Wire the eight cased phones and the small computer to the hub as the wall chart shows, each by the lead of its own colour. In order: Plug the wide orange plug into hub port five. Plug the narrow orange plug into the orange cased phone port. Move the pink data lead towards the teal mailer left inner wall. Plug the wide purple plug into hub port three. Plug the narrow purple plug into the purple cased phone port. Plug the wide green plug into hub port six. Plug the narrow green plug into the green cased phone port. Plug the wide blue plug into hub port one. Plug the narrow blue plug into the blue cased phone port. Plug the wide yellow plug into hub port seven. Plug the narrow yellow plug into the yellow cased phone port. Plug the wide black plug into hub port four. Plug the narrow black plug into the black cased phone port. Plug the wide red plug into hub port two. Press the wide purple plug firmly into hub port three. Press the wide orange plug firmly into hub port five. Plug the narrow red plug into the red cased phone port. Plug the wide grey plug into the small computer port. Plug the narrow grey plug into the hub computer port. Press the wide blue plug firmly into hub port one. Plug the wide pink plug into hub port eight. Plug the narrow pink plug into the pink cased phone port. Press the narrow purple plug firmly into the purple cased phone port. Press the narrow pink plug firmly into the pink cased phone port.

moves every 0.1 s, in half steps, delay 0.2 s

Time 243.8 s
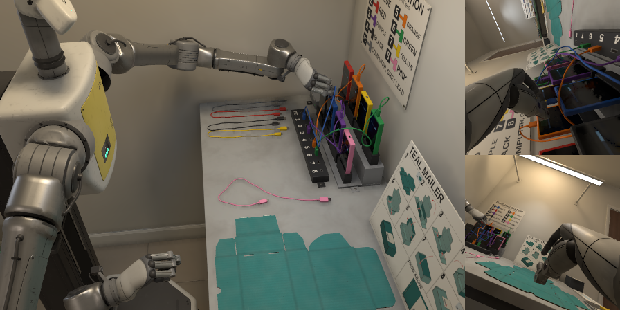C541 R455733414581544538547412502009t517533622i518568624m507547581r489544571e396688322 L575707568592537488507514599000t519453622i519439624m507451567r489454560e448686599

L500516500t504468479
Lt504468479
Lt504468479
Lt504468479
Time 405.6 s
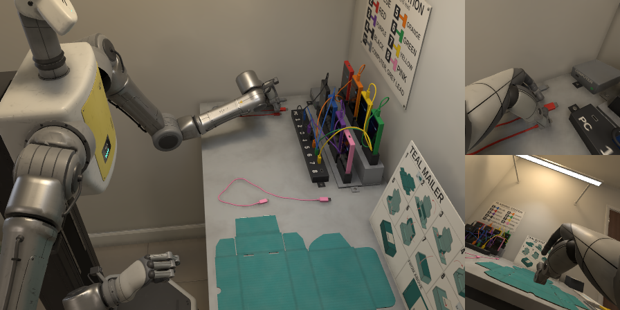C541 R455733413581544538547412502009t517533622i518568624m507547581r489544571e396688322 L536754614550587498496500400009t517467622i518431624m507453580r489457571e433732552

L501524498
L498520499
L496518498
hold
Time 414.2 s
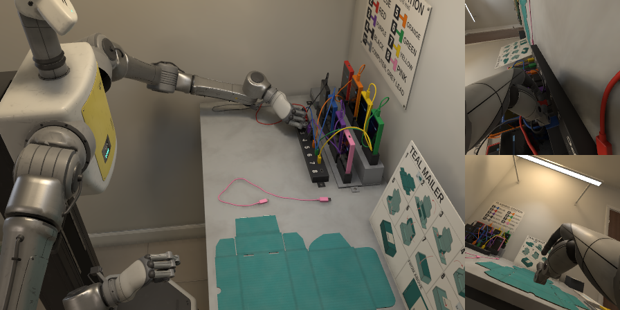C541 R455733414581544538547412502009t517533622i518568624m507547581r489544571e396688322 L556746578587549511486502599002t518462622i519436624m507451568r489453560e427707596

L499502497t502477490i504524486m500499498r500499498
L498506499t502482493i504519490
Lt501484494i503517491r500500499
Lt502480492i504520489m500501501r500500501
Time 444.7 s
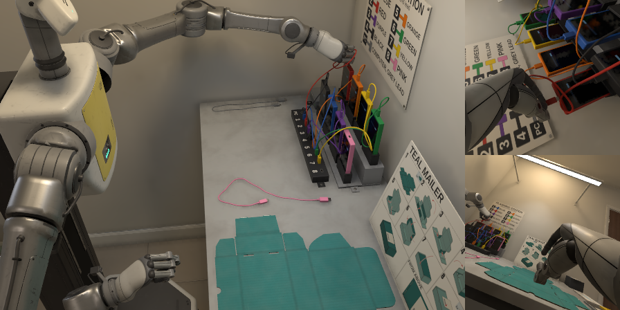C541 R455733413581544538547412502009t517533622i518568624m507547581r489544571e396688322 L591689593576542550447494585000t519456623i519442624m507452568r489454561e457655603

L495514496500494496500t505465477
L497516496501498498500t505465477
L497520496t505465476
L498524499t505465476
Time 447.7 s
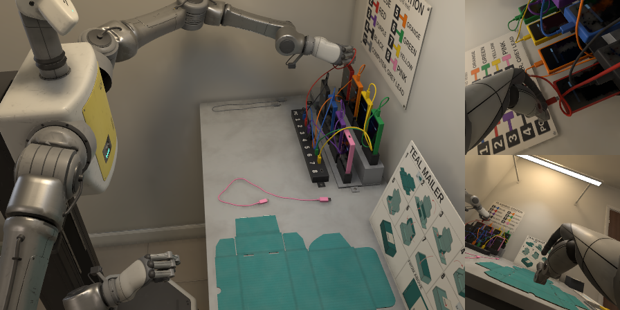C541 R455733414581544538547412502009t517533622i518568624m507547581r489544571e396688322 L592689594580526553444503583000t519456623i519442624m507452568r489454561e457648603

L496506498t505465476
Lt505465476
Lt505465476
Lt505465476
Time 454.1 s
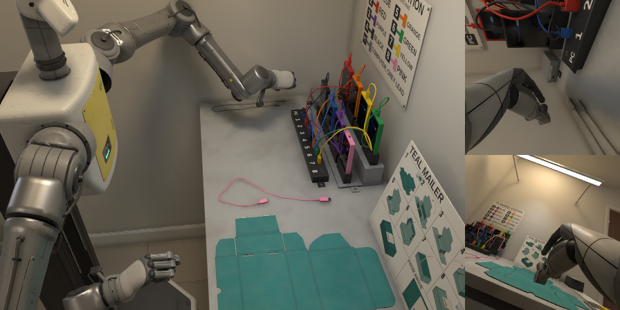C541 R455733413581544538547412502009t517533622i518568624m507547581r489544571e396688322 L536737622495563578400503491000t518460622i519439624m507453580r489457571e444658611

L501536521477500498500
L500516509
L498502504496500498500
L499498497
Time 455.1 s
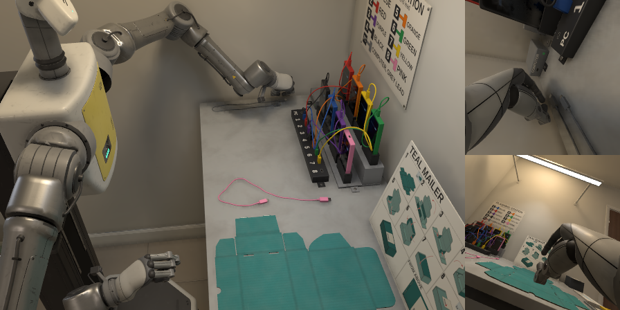C541 R455733414581544538547412502009t517533622i518568624m507547581r489544571e396688322 L537750631493579561401500489000t518460622i519439624m507453580r489457571e442661612

hold
L500512515
L500526529
L500528524
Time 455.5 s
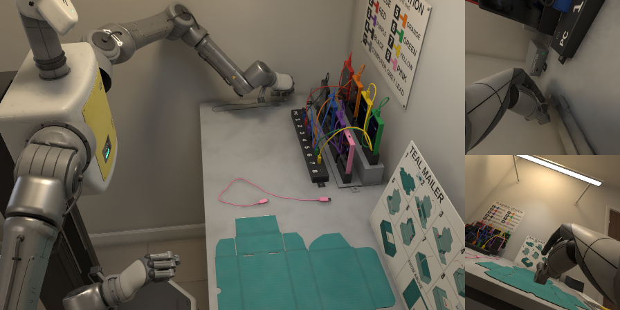C541 R455733413581544538547412502009t517533622i518568624m507547581r489544571e396688322 L537751632493579561401500489000t518460622i519439624m507453580r489457571e442662611

L498518510
L498510499
L499504497500498500500
L498500490500490500500
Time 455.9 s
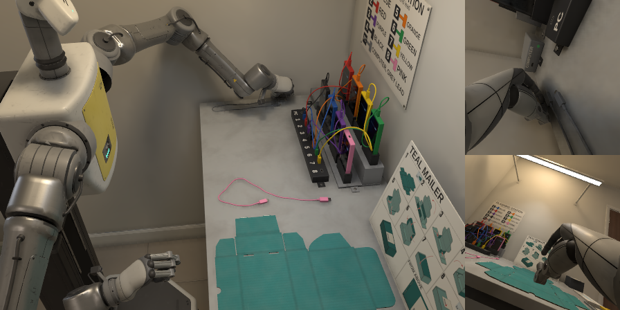C541 R455733414581544538547412502009t517533622i518568624m507547581r489544571e396688322 L537756635493579561401500489000t518460622i519439623m507453580r489457571e443665610

L498500481500482500500
L498500477500478500500
L497500479500478500500
L498492486500486500500
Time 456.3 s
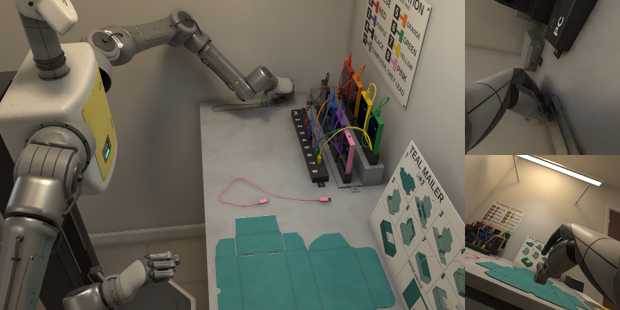C541 R455733414581544538547412502009t517533622i518568624m507547581r489544571e396688322 L537756632487579560402500478000t518460622i519439623m507453580r489457571e445667608

L498480495i500499501
L498462495502498501500
L498454490e502468505
L500466491
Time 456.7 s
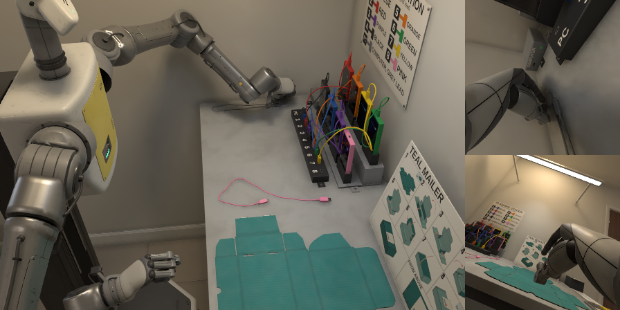C541 R455733414581544538547412502009t517533622i518568624m507547581r489544571e396688322 L536753630483579559404500472000t518460622i519438624m507453580r489457571e446665608

Li500501499
L497498501
hold
hold
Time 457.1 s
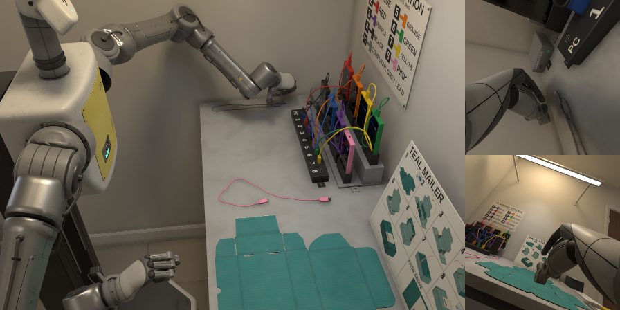C541 R455733413581544538547412502009t517533622i518568624m507547581r489544571e396688322 L537749629483579559404500472000t518460622i519439624m507453580r489457571e447662609

hold
L498496499499492493500t499504500i499496500
L497494496499484484500t499507500i499493500
L495492496498474475500
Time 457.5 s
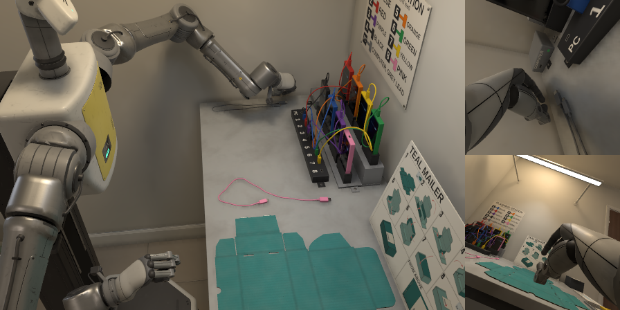C541 R455733414581544538547412502009t517533622i518568624m507547581r489544571e396688322 L536749629483579558405501470000t518460622i519438623m507453580r489457571e446662609

L494492495497468468500
L492494494494462462500
L491496491491460458500
L491498491488460459500
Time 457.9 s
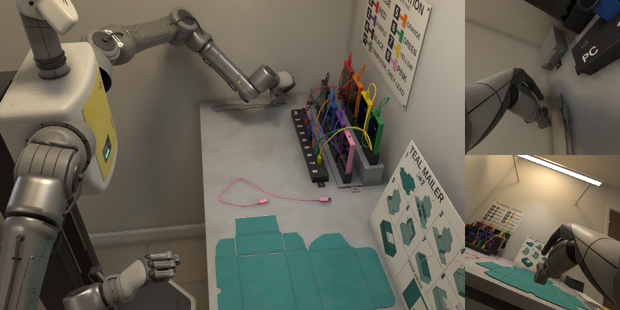C541 R455733414581544538547412502009t517533622i518568624m507547581r489544571e396688322 L536748628488584553416520449008t517466622i518432623m507453580r489457571e445666609

L490500493486460460500e495524496
L489500495483460461500e497520496
L491500496481460460500e495520497
L489500495478462461500
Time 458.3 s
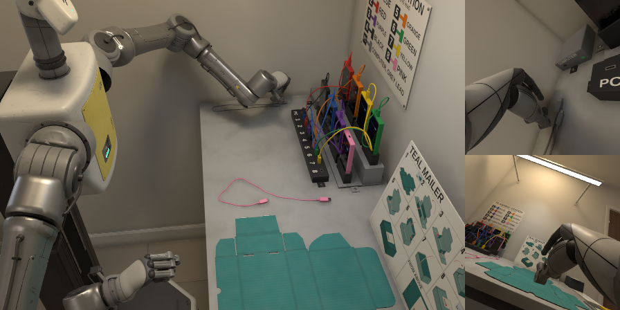C541 R455733414581544538547412502009t517533622i518568624m507547581r489544571e396688322 L535748627499590543440534428008t517466622i518432623m507453580r489457571e443670609

L489500495478462463500
L490502498475464464500
L491504496473466463500
L492506498471468462500
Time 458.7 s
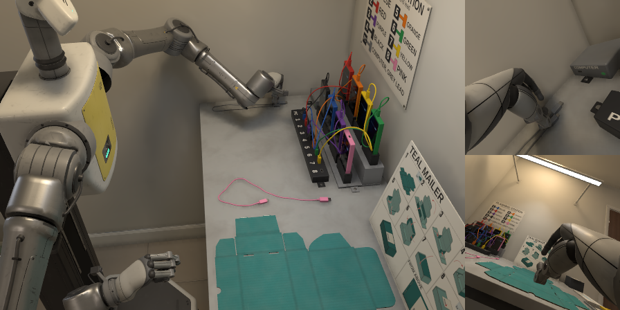C541 R455733414581544538547412502009t517533622i518568624m507547581r489544571e396688322 L534748625515594530473533409008t517466622i518432623m507453580r489457571e440674609

L492506498469470461500
L492506498470476464500e473506510
L492506498472482469500
L493502501480488477500
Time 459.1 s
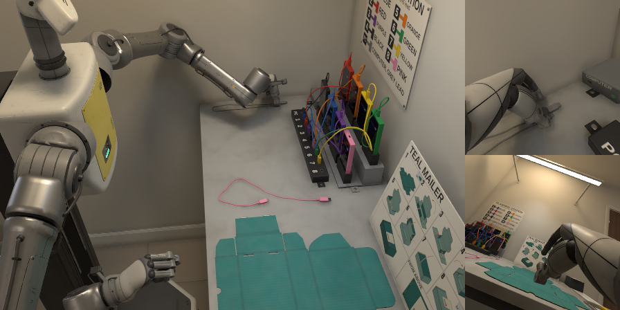C541 R455733414581544538547412502009t517533622i518568624m507547581r489544571e396688322 L533750624539591513504513401008t517467622i518432623m507453580r489457571e433678611

L493500501485492484500
hold
L498500499497500496500
L498498499
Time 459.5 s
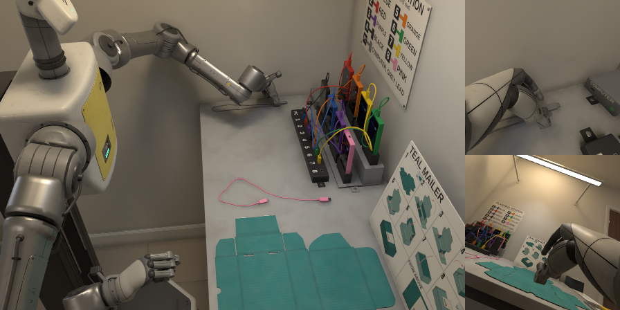C541 R455733414581544538547412502009t517533622i518568624m507547581r489544571e396688322 L533751624549587506511500401008t517467622i518432623m507453580r489457571e429678612

hold
L498498499500498500500
L507506499500490500500
L518512500500480500500
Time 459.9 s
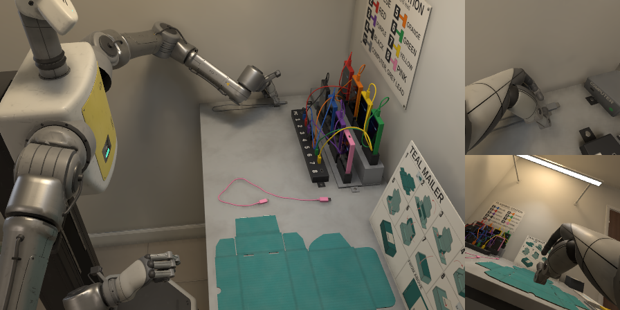C541 R455733414581544538547412502009t517533622i518568624m507547581r489544571e396688322 L533751624550587505511500401008t517467622i518432623m507453580r489457571e429678613

L524514500500474500500
L523514502502476501500
L515518500502484501500
L506520501
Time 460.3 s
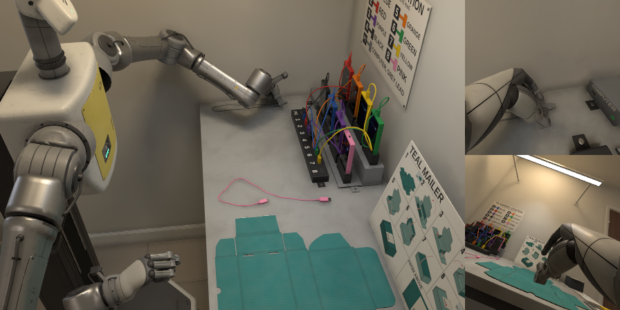C541 R455733414581544538547412502009t517533622i518568624m507547581r489544571e396688322 L537754625548587513527499404008t517467622i518432623m507453580r489457571e437684606

L500522500
L497520501
L496518498
Lt500501501
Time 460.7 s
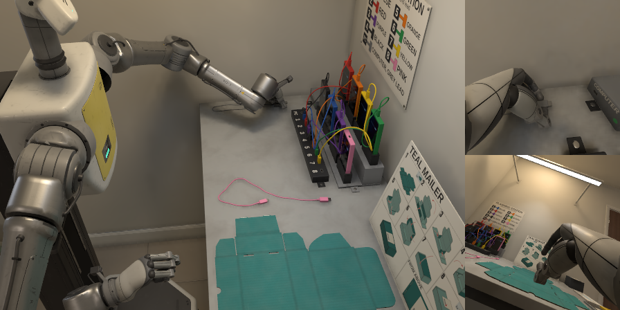C541 R455733413581544538547412502009t517533622i518568624m507547581r489544571e396688322 L538757625548587515530500405007t517466621i518432623m507453580r489457571e439687604

hold
Lt500496500i500504499m500500498r500500499
Lt500491498i501509497m500500496r500500497
Lt501482494i503518492
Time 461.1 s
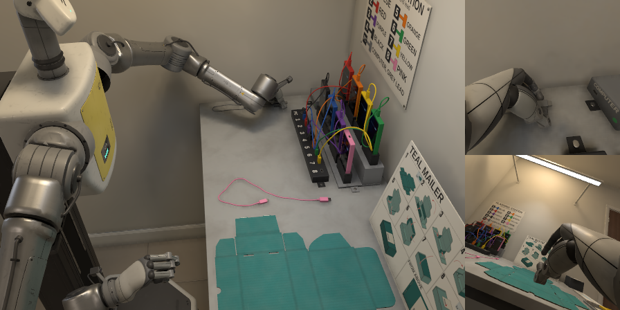C541 R455733413581544538547412502009t517533622i518568624m507547581r489544571e396688322 L538757625548586515530500405007t517466621i519432623m507453580r489457571e439687604

Lt503472488i506526484m500500497r500500497
L496514505t503469486i506527482m500500497r500500497
Lt503468485i506528481m500500497r500500497
L496506505t503468485m500500497r500500497
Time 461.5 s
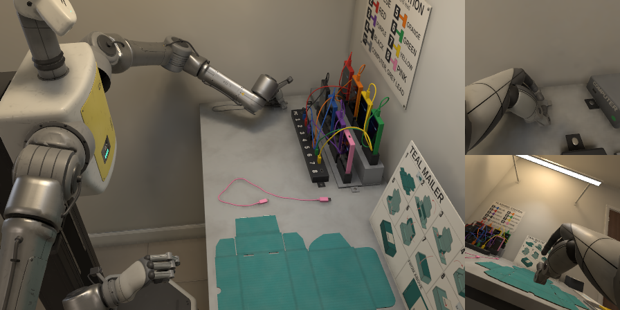C541 R455733413581544538547412502009t517533622i518568624m507547581r489544571e396688322 L539758624548587515530500405002t518463620i519436621m507453575r489456567e439688603

L496492505t503468485m500500497r500499497e499488506
L496478505t503469485i506529480m500500497r500499497e499482511
L498468504t503471485i506528481m500500497r500499497e498480510
L497470501t502476489i505524485m500500497r500499497
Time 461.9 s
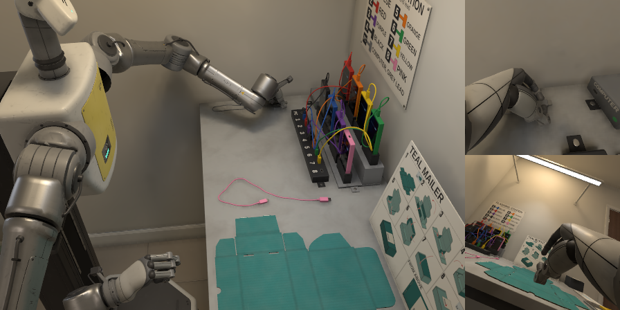C541 R455733414581544538547412502009t517533622i518568624m507547581r489544571e396688322 L538756625547587515530500405001t518461621i519435622m507453571r489456563e439686605

Lt502481492i504520489m500500497r500499497
L499494497t501487495i503515493m500499497
Lt501487495i503514493r499499499
Lt501487495m500498499r499498500
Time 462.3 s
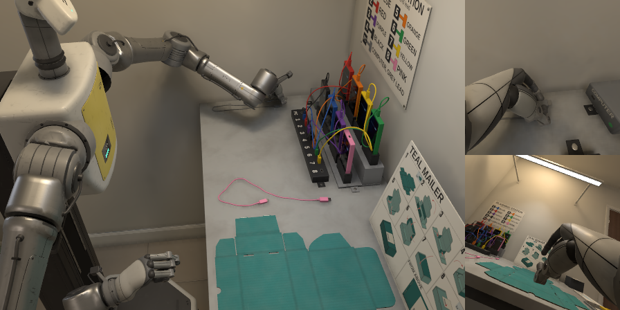C541 R455733413581544538547412502009t517533622i518568624m507547581r489544571e396688322 L538753625547587515530500405002t518462621i519435622m507453567r489454560e439684606

Lt501487495m500499500r500499500
L501496498t501487495m500499501
L521490499505498503500t501487495
L545486499511498505500t501487495
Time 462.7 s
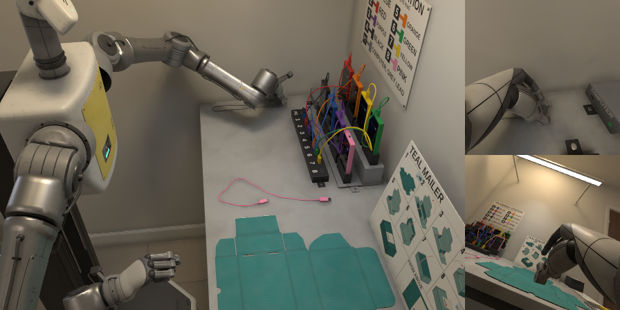C541 R455733414581544538547412502009t517533622i518568624m507547581r489544571e396688322 L538752625547587515530500405003t518462621i520435622m507451567r489453560e439684606

L572496507504502502500t501485494i502515492
L585508516495506497500t501485494
L571512518492510494500t502482492i503518490r500500501e553504458
L549508514493512492500t502478490i504521488e533500476
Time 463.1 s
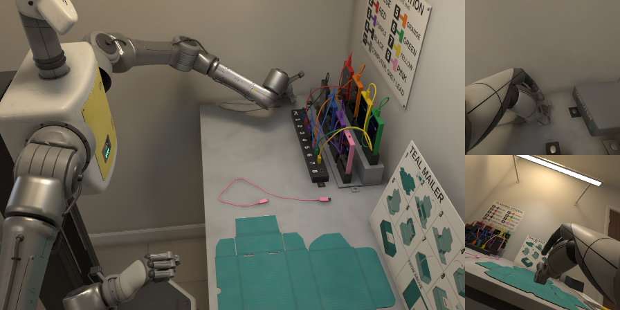C541 R455733413581544538547412502009t517533622i518568624m507547581r489544571e396688322 L550752626546587517529503404003t518462621i519435622m507451567r489453560e447685600

L529502509t502475488i505524485
L516500503t503472485i506527482
L509498500t503472486i506526483
L502498501500500500500t502477489i504522487m500500499r500499498
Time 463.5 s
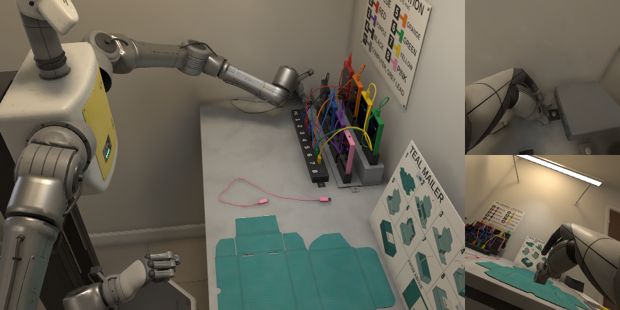C541 R455733414581544538547412502009t517533622i518568624m507547581r489544571e395688322 L560754628550586510524498403003t518462621i519436622m507451567r489453560e456686593

Lt501482493i503517491m500500498
Lt501487495i502513494m500500499
Lt501487495
Lt501487495m500500501r500500501
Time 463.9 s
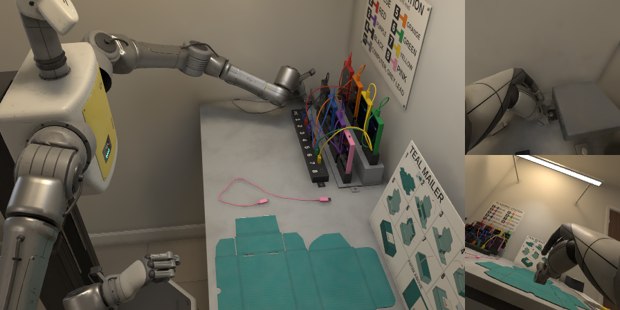C541 R455733413581544538547412502009t517533622i518568624m507547581r489544571e396688322 L561754628549586510524498403003t518462621i519435622m507451566r489453559e457686592

Lt501487495
Lt501487495r500501501
Lt501487495
Lt501487495
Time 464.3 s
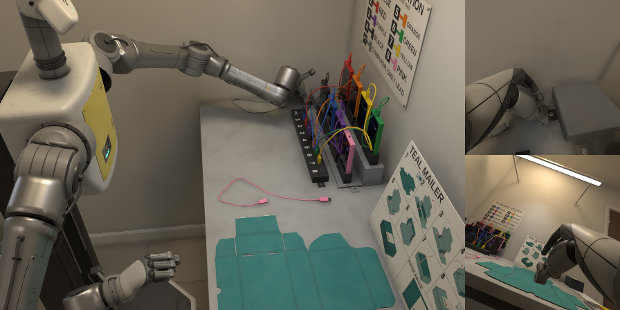C541 R455733413581544538547412502009t517533622i518568624m507547581r489544571e396688322 L561754629549586510524498403003t518462621i519435622m507451567r489453560e457686592

Lt501487495
Lt501487495
Lt501487495
Lt501487495
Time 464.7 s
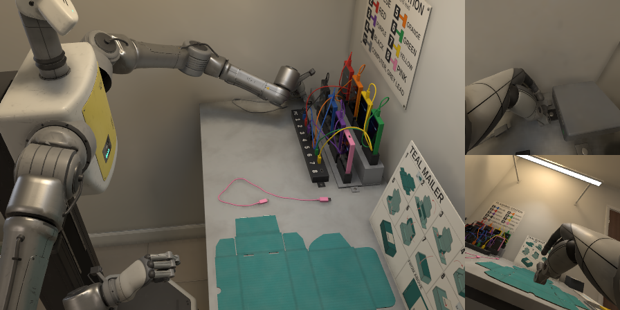C541 R455733414581544538547412502009t517533622i518568624m507547581r489544571e396688322 L561754629549586510524498403003t518462621i519435622m507451567r489453560e457686592

Lt501487495
Lt501487495
Lt501487495
Lt501487495
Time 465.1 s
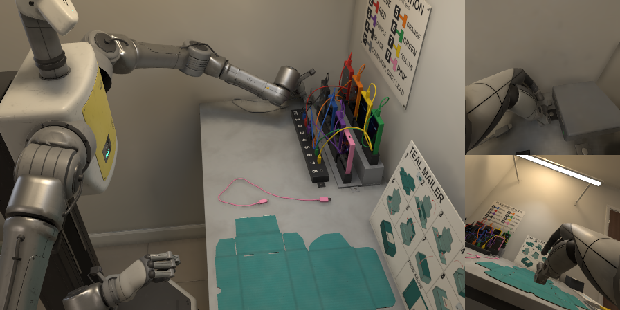C541 R455733414581544538547412502009t517533622i518568624m507547581r489544571e396688322 L561754629549586510524498403003t518462621i519435622m507451567r489453560e457686592

L500498500498502499500t501487495
L506496501498504499500t501487495
L510496502500504500500t501487495
L511496501t501487495
L506496501t501487495
L503496499t501487495
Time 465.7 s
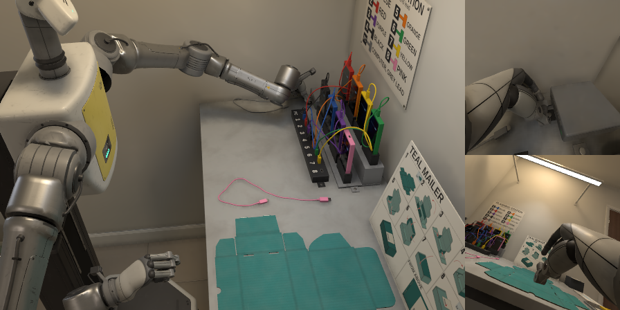C541 R455733414581544538547412502009t517533622i518568624m507547581r489544571e396688322 L563754629550586509522497402003t518462621i519435622m507451567r489453560e458686591

Lt501485494i503515493m500500501
Lt501481492i504518490
Lt502478490i505521488
Lt502475487i505524485
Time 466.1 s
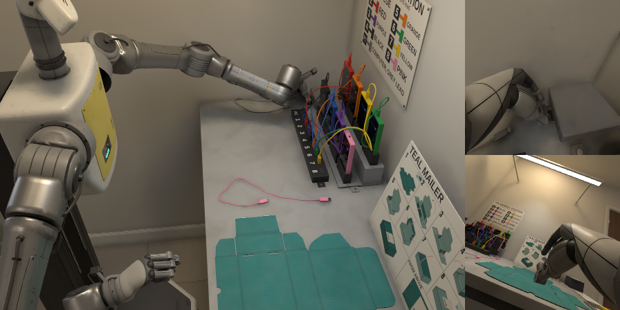C541 R455733413581544538547412502009t517533622i518568624m507547581r489544571e396688322 L563753629550586509522497402003t518462621i519435622m507451567r489453560e458686590

Lt503472485i506527482
Lt503469483i507529480
Lt503469483
Lt504467483i507531479
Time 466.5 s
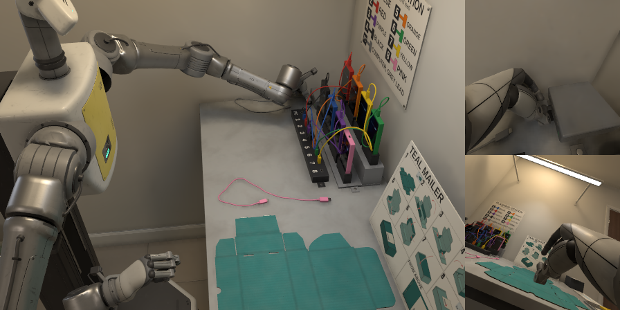C541 R455733413581544538547412502009t517533622i518568624m507547581r489544571e396688322 L563753629550586509522497402003t518462621i519435622m507451568r489453560e459686590

Lt504467483
Lt504467482
L502498501t503468481
L506498501t503471484i507530481
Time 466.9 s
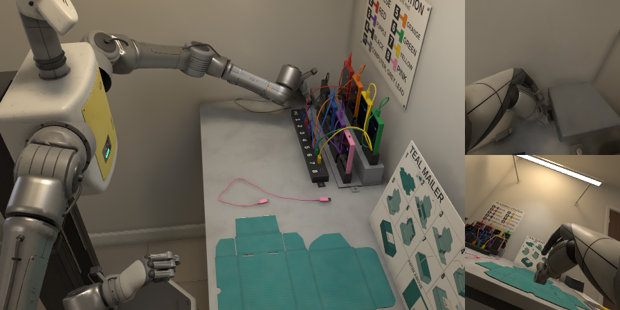C541 R455733413581544538547412502009t517533622i518568624m507547581r489544571e396688322 L563753629550586509521497402002t518461622i519435623m507451568r489453560e459686590

L511498501t502474487i506527484m500500499
L515498500t503472485i507529481
L517498501t503468482i507531478
L517498501t503468482
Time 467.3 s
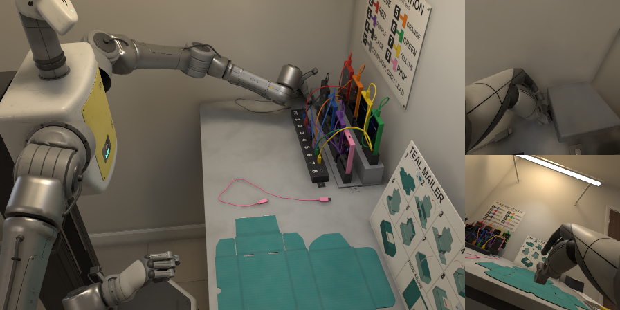C541 R455733413581544538547412502009t517533622i518568624m507547581r489544571e396688322 L565753629550586509522497402002t518461621i519435623m507451567r489453560e461686588

Lt504468483m500500501
L514496502t504468483
Lt504468483
Lt504468483
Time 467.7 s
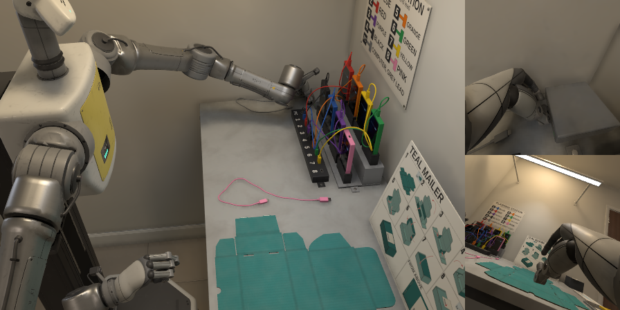C541 R455733413581544539547412502009t517533622i518568624m507547581r489544571e396688322 L565754629549586509522497402002t518461621i519435623m507451567r489453560e462686587

L513496501t503471485i506529481
L506496501t501486495i503514493
L500496500t500501500i500501500
L498496499i500499500
Lt500501500i499499500
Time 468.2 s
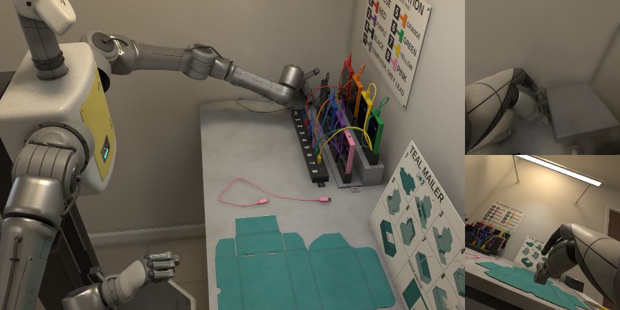C541 R455733413581544538547412502009t517533622i518568624m507547581r489544571e396688322 L565754629550586509522497402002t518462621i519435623m507451568r489453560e461686588

hold
hold
hold
hold
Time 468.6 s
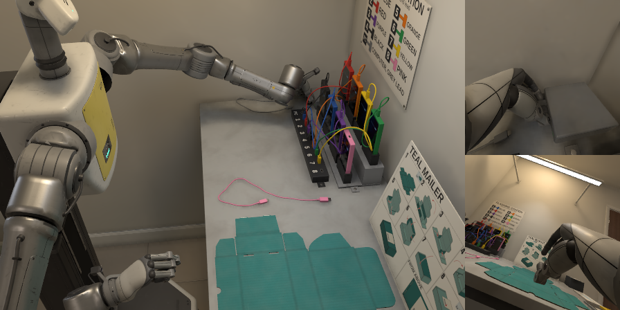C541 R455733413581544538547412502009t517533622i518568624m507547581r489544571e396688322 L566753629550586509521497402005t518463621i518433623m507451568r489453560e461686588

L493492497
L486482496i500501499
L473468492499498506500
L459460488499496513500i500502499e479470536
L441468475495496524500t500501500i500501500m500501502r500501502
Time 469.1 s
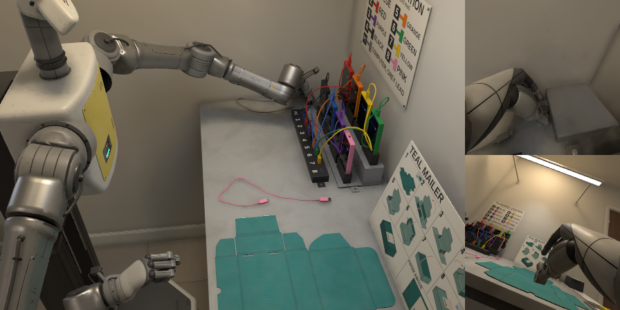C541 R455733414581544538547412502009t517533622i518568624m507547581r489544571e396688322 L564751628549587509522497402005t518463621i518433623m507451568r489453560e458684592

L427486462491494538500t500502501i500499501m500501506r500502505
L425502456489496543500r500502508
L435512459490496540500t500502501m500500506r500502507
L452516466494498532500m500500502r500501506
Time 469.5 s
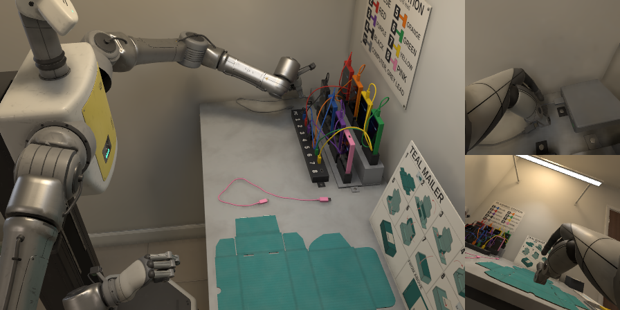C541 R455733414581544538547412502009t517533622i518568624m507547581r489544571e395688322 L553747624535593508525498403005t517464621i518434623m507452570r489455562e455680597

L470518475495498524500m500500502
L483514485498498514500m500500502r500500502
Lr500500501
L496498498499500502500m500500502
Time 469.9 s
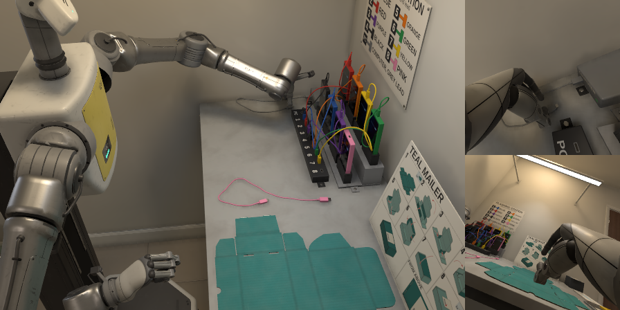C541 R455733413581544538547412502009t517533622i518568624m507547581r489544571e396688322 L542750616513599503527500404007t517465622i519433623m507452575r489457570e455680597

Lm500500502
Lm500500502
L505508503m500500502
L515520505
